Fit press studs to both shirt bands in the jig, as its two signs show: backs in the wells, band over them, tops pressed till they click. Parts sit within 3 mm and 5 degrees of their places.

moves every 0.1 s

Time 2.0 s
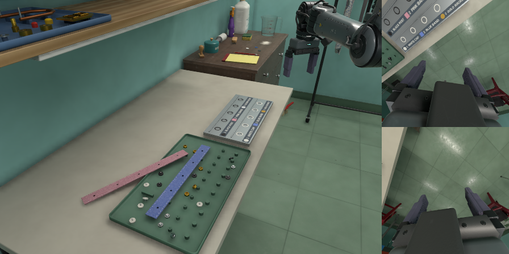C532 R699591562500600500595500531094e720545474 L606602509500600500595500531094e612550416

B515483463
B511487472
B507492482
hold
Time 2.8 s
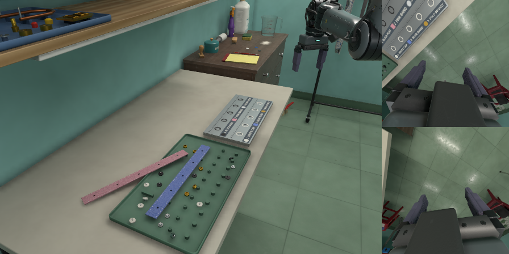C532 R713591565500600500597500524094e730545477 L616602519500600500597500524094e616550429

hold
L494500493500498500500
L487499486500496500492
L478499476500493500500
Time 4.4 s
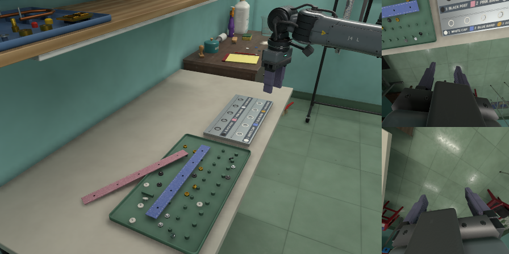C532 R713591565500600500597500524094e730545477 L568600464500600500569500572048e630548399

L464498462500488500493
L465498463500488500500
L465498463499489501494
L465498462499489501500
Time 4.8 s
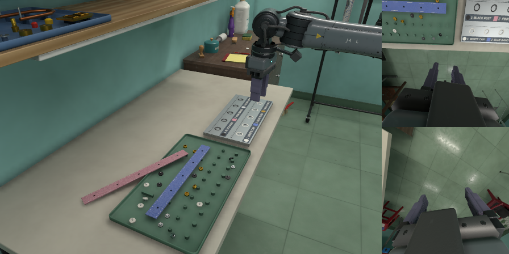C532 R713591565500600500597500524094e730545477 L553599446500600500555500584035e633549404

L464498463500488500494
L466499464500488500500
L468499467499490500497
L475499473499492500500
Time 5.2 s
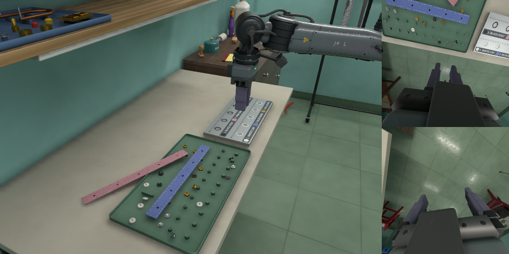C532 R713591565500600500597500524094e730545477 L538598430501600500540500591026e627550411

L482499481500494501500
L489499489500496501500
L494500494
L497500497
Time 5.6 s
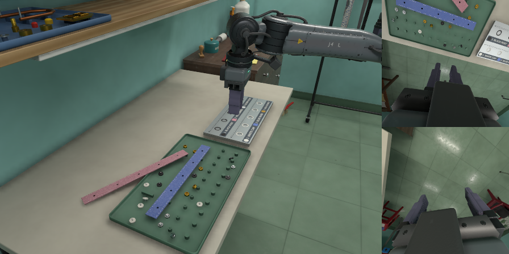C532 R713591565500600500597500524094e730545477 L534598426500600500536500593026e623551412

hold
hold
hold
R500503500 L500502500
R500507500e500507500 L500507500e499507499
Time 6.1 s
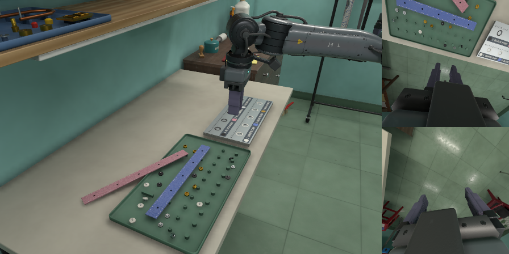C532 R713592565500600500597500524094e730545477 L534599426500600500536500593026e623551412

R500512500e500514500 L500513500e499514499
R500517499e500519500 L501517500e499519500
R500521500e500520500 L500520500e500520500
R500525500e500521500 L500525500e500521501
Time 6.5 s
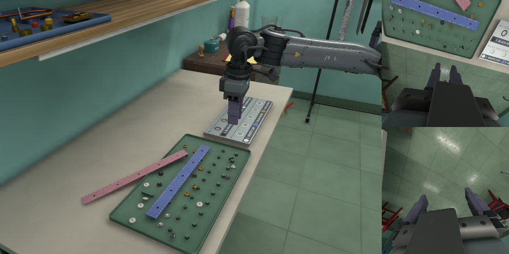C532 R713600565500600500597500524094e730553477 L534608426500600500536500593026e623558412

R500525500e500521500 L500525500e500521501
R500522500e500521500 L500522500e500521501
R500521500e500521500 L500521500e500521501
R500521500e500521500 L500521500e500521500
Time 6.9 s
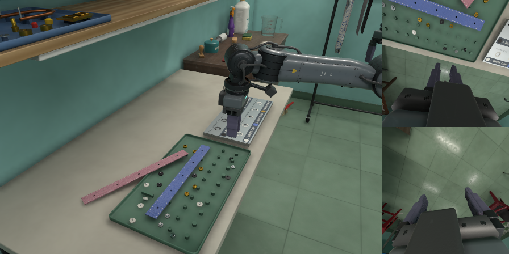C532 R713611565500600500597500524094e730562477 L534618426500600500536500593026e623568412

R500520500e500521500 L500520500e499521500
R500520500e500521500 L500520500e499521500
R500520500e500521500 L500521500e500521500
R500521500e500521500 L500521500e500521500
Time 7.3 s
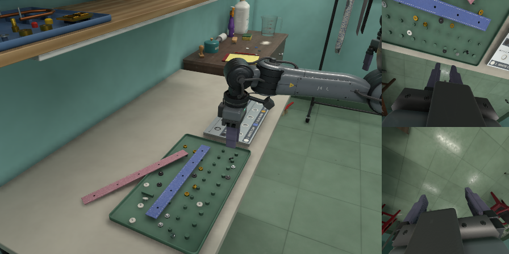C532 R713620565500600500597500524094e730571477 L534627426500600500536500593026e623577412

R500521500e500521500 L500521500e500521500
R500521500e500521500 L500521500e500521500
R500520500e500521500 L500520500e500521500
R500520500e500521500 L500520500e499521500
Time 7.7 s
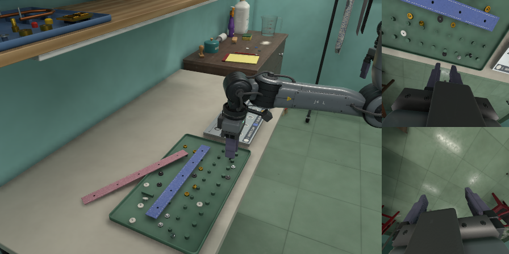C532 R713629565500600500597500524094e730581477 L534637426500600500536500593026e623587412

R500521500e500521500 L500521500e500521500
R500521500e500521500 L500521500e500521500
R500521500e500521500 L500521500e500521500
R500520500e500521500 L500520500e500521500
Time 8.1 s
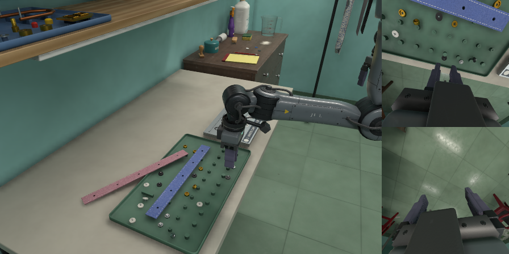C532 R713639565500600500597500524094e730590477 L534646426500600500536500593026e623596412

R500520500e500521500 L500520500e500521500
R500518500e500521500 L500518500e499521499
R500514500e500520501 L500514500e499520499
R500509500e500513501 L500509500e499513499
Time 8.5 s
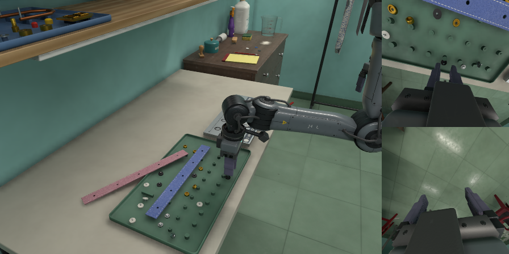C532 R713646565500600500597500524094e730599477 L534653426500600500536500593026e623605412

Le499505500
hold
hold
hold
L500506498
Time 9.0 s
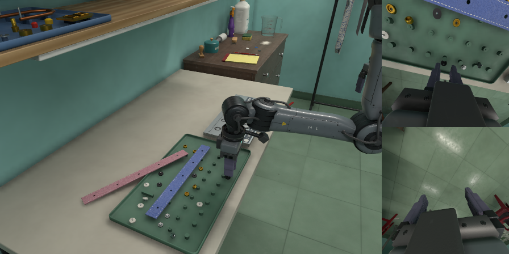C532 R713646565500600500597500524094e730601477 L534653426500600500536500593026e623606412

L499510496500499499500
L499511497
L499510499
L500508500
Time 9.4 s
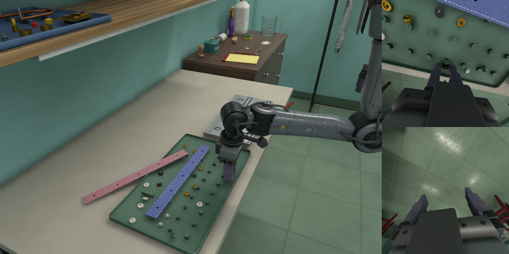C532 R713646565500600500597500524094e730601477 L534658425501600500535500594026e623607413

L500506500
hold
hold
L500500500500500500484
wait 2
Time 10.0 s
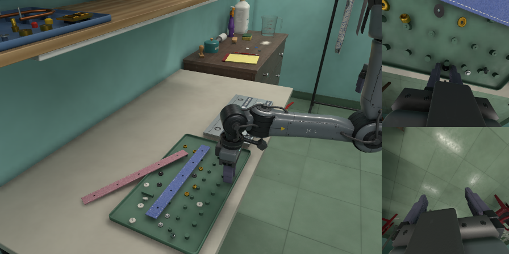C532 R713646565500600500597500524094e730601477 L534659425501600500535500594026e623607413

hold
hold
hold
hold
hold
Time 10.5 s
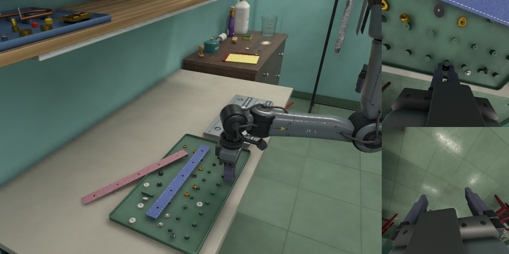C532 R713646565500600500597500524094e730601477 L534659425501600500535500594016e623607413

L500494500500500500493
L500488500
L500489500
L500493500
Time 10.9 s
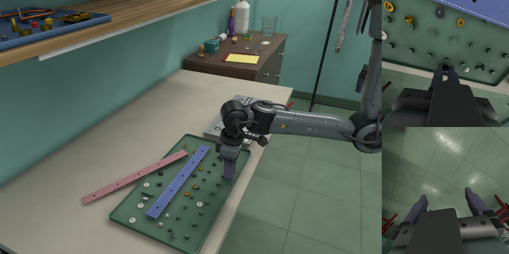C532 R713646565500600500597500524094e730601477 L534656425501600500535500594016e623606412

hold
hold
hold
hold
Le496499491
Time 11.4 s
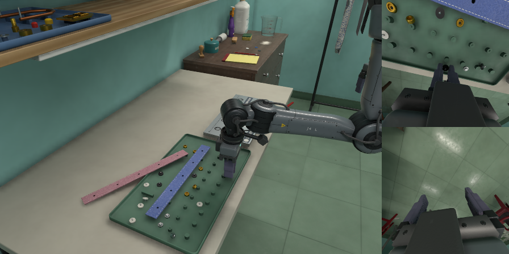C532 R713646565500600500597500524094e730601477 L534655425501600500535500594016e623607412

Le493499486
Le493499487
Le492499488
Le490499488
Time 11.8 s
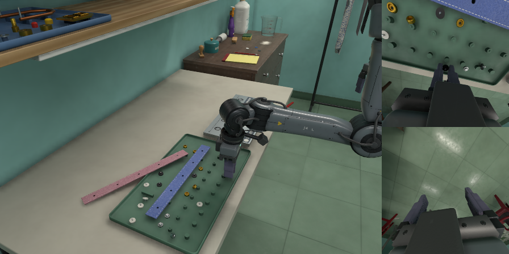C532 R713646565500600500597500524094e730601477 L534655425500600500535500594016e619606406

Le489498488
Le488498487
Le487498488
Le488497489
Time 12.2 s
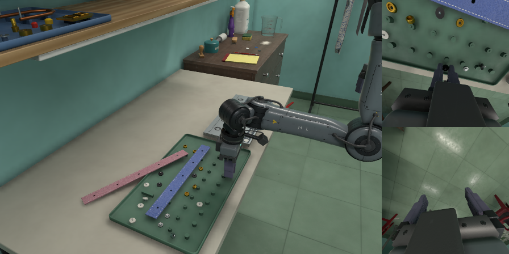C532 R713646565500600500597500524094e730601477 L534655425500600500535500594016e614605401

hold
hold
hold
L500493501500500507500
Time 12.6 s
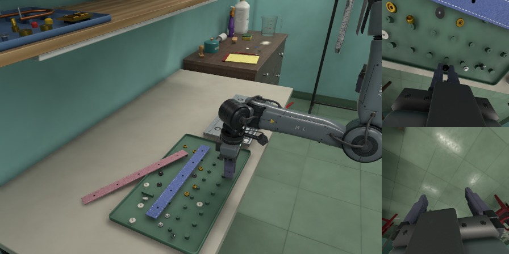C532 R713646565500600500597500524094e730601477 L534655425501600500535500594016e612605400

L500488504501500512500
L505491514502501509500
L507496528502501504500
L508498540502501501500
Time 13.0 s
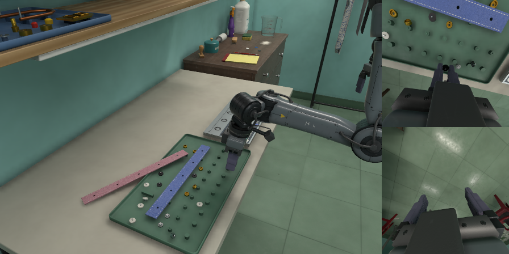C532 R713646565500600500597500524094e730601477 L536651431488599502536502593016e618605400

L509499548503501500500
L512500552503501500500
L513500553503501501500
L512500552503501500500
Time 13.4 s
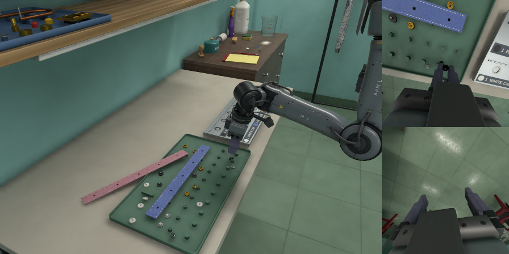C532 R713646565500600500597500524094e730601477 L540651454487599506537499593016e613605403

L512499552502501499500e480501517
L512499552502501499500e479500520
L511500552502501498500
L512500552502501498500
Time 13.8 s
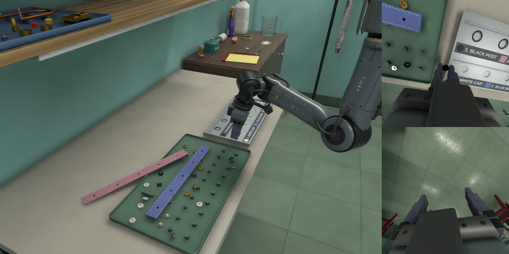C532 R713646565500600500597500524094e730601477 L544651477489599509538496592016e605606412

L512499552501502498500
L512500551499501497500
L512500550497501496500
L512500551496501496500
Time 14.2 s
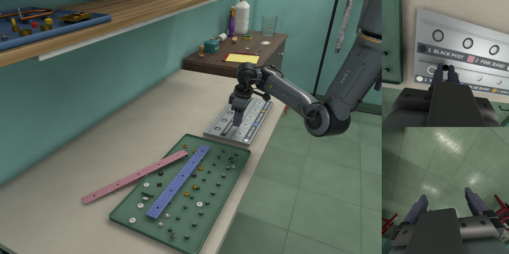C532 R713646565500600500597500524094e730601477 L549651500493600507540496592016e598604428

L512500551497501496500
L512499551497501496500
L512498550498501497500
L512497551499501499500
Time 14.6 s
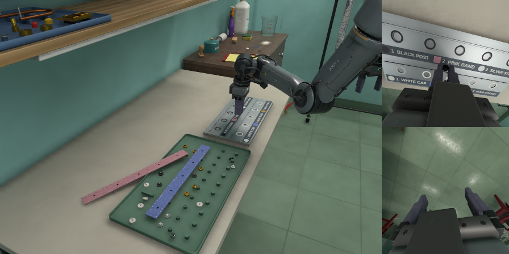C532 R713646565500600500597500524094e730601477 L554651523499600502541499591016e596597450

L512497551499501500500
L512496551
L511496551500501500500
L511497549500501499500
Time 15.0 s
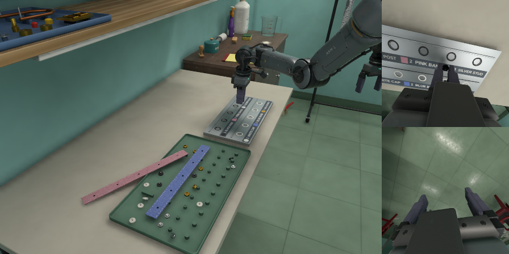C532 R713646565500600500597500524094e730601477 L559650545500600500542500591016e600584472

L510497546
L508497537500501500500
L506498526
L503499514
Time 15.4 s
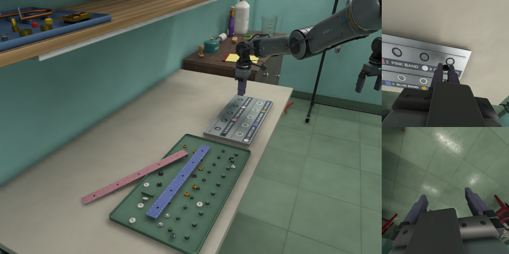C532 R713646566500600500597500524094e730601477 L562648562500600499543500590016e597565487

L502500506
L501501502
hold
hold
hold
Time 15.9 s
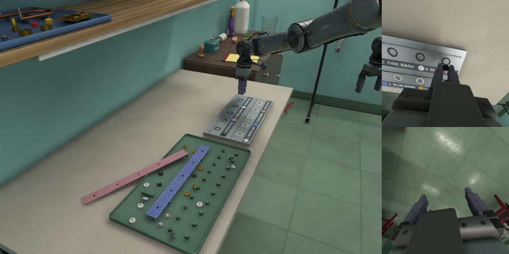C532 R713646565500600500597500524094e730601477 L563648564500600500543500590016e597562489

L500500500
R500503500 L500502500
R500509500e500509500 L500508500e500507501
R500514500e500516500 L500515500e500515501
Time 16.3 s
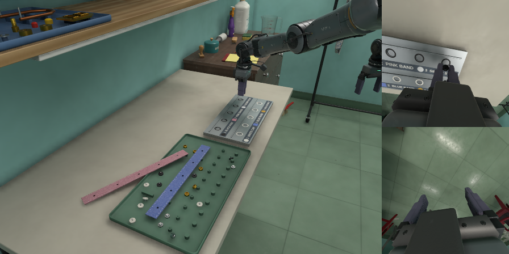C532 R713649566500600500597500524094e730602477 L563651564500600500543500590016e596563489

R500515499e500517500 L500516500e500517500
R500510500e500511500 L500509500e500511500
hold
L500500501
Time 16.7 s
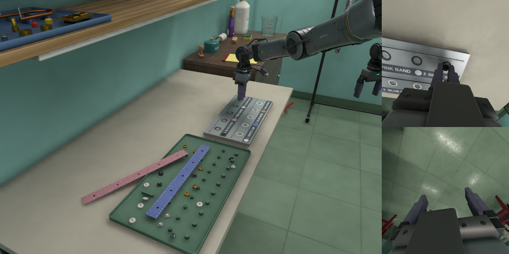C532 R713653565500600500597500524094e730607477 L563654564500600500543500590016e597568489

hold
hold
L501503500
L502506501
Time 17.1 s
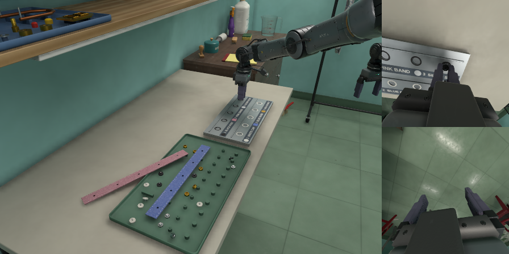C532 R713653565500600500597500524094e730607477 L563655564500600500543500590016e596567489

L502506501
L500504500501501500510
L500503499501501500506
L501502500500500500500
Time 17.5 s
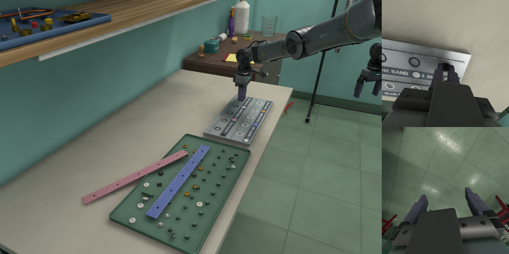C532 R713653565500600500597500524094e730607477 L563657564500600501544499590017e596568489

L500500501
hold
hold
hold
hold
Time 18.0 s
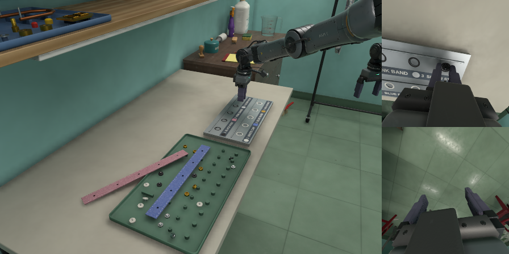C532 R713653565500600500597500524094e730607477 L563657564500600500544500590022e596567489

hold
hold
L499491499
L498483495
L492486481
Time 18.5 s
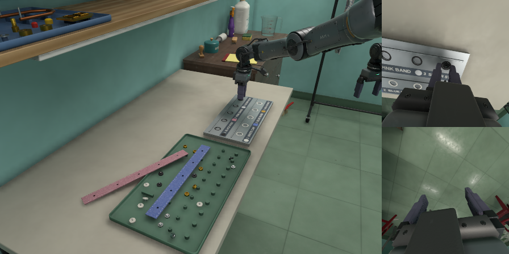C532 R713653565500600500597500524094e730607477 L563653564500600501544499590022e598570488

L486494465
L481499453
L479501450500500501500
L479501450501500501500
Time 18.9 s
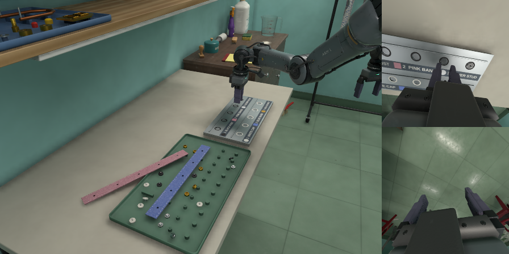C532 R713653565500600500597500524094e730607477 L555651545500600501544499590022e598588474

L479501450501500501500
L478501450502500503500
L478500450504500505500
L479500450506500505500
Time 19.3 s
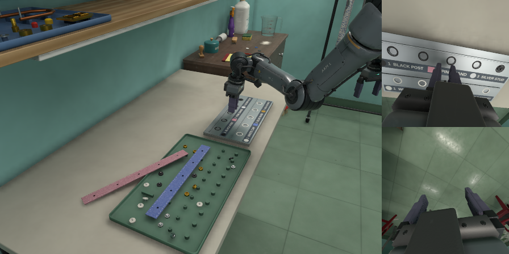C532 R712653565500600500597500524094e730607477 L547651523495600506544497590022e592601452

L479500450506500505500
L478500451505500505500
L478500451503500505500
L479500451
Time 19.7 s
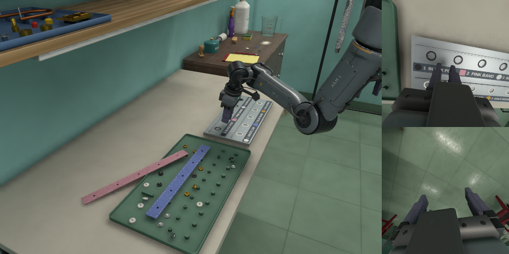C532 R713653565500600500597500524094e730607477 L538651501487598514544493589022e595609432

L478500450499499502503
L477501450498499502500
L478501450497500502500
L479501451497500501500
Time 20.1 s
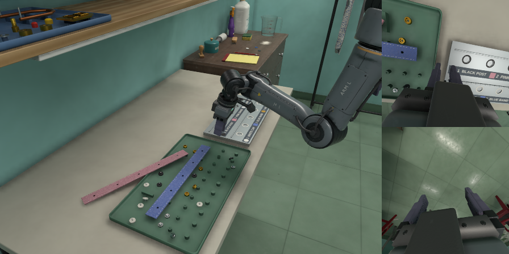C532 R713653565500600500597500524094e730607477 L528651478484598512544496590025e597611420

L478500450497500500500
L478500450497500499500
L478501450496499498500
L478501451496499497500
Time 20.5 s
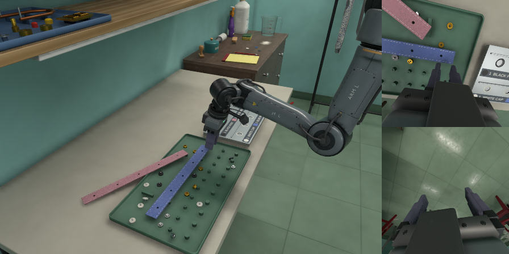C532 R713653565500600500597500524094e730607477 L519651456486599507544499590025e597611413

L478501451496500498500
L479502452496500498500e490497491
L481504454497500497500e487496493
L484505464497500494500e485496496
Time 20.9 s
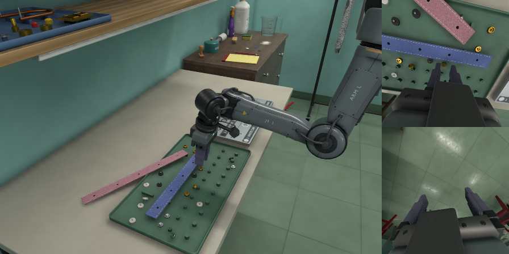C532 R713653565500600500597500524094e730607477 L510652434490600503544502590025e593609409

L489507476498500492500e484495498
L494506487499500493500e487496500
L497503493499500496500
hold
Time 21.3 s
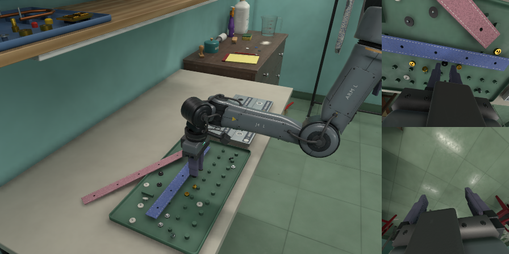C532 R713653565500600500597500524094e730607477 L507654427500600501544499590025e588608408

L500501499
hold
hold
L500504501
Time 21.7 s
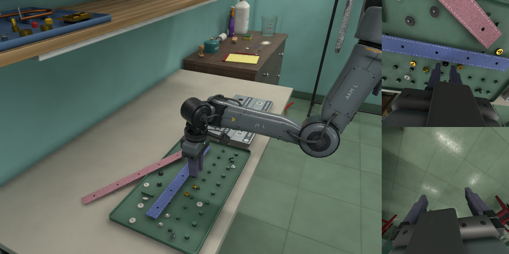C532 R713653565500600500597500524094e730607477 L507655427500600500544500590025e588608408

L500508500
L500510500
L500509500
L500506500
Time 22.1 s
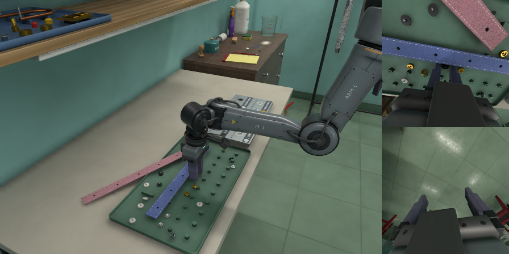C532 R713653565500600500597500524094e730607477 L507658427500600500544499590025e589608412

L500503500
hold
L500501500
L500500500500500500485
L500500500
hold
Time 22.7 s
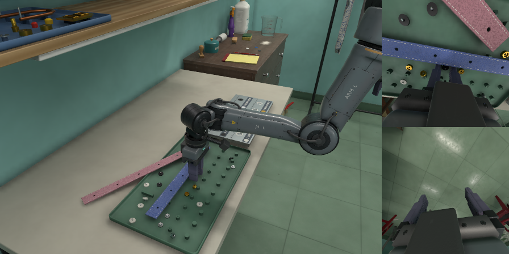C532 R713653565500600500597500524094e730607477 L507659427500600500544500590025e589608412

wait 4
L500500500500500500493
hold
hold
hold
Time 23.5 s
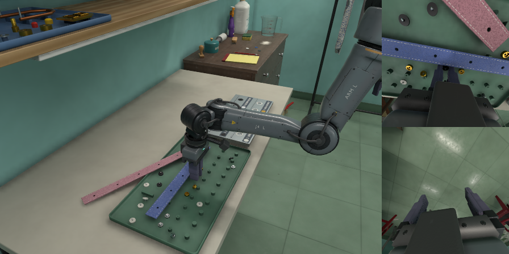C532 R713653565500600500597500524094e730607477 L507659427500600500544500590016e589608413

Le506502502
Le510503504
Le510503504
Le509503504
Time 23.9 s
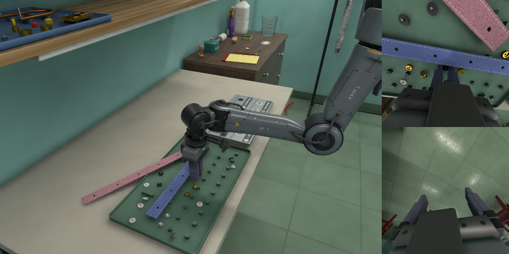C532 R713653565500600500597500524094e730607477 L507659427501600500544500590016e592609414

Le509503504
hold
Le507501505
L500498500500500501500
